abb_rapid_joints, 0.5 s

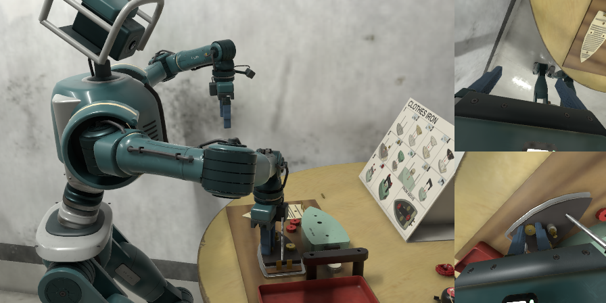R joints 97 46 -114 117 86 -71 -81, 387 -179 831, -1 0 -100, 47 89 0, 22. L joints 96 73 -76 126 -77 105 -125, 340 297 1008, 0 1 -100, 0 -100 -1, 110. Torso joints 343. Base. Camera 203 -1235 1467, 9 93 -35, 99 -10 -4
T_ROB_R: MoveAbsJ [97.2,46.0,-114.2,117.4,86.0,-71.1,-81.3], vmax, fine, tool0;
T_ROB_R: g_MoveTo 21.7;
T_ROB_L: MoveAbsJ [96.5,73.0,-76.4,125.6,-76.7,105.2,-125.5], vmax, fine, tool0;
T_ROB_L: g_MoveTo 110.0;
Set_torso [342.9];
Set_base [0.0,0.0,0.0];

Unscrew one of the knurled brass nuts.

T_ROB_R: MoveAbsJ [96.9,46.1,-113.7,117.4,85.7,-71.4,-103.6], vmax, fine, tool0;
T_ROB_R: g_MoveTo 36.7;
Set_base [-0.2,0.1,0.0];
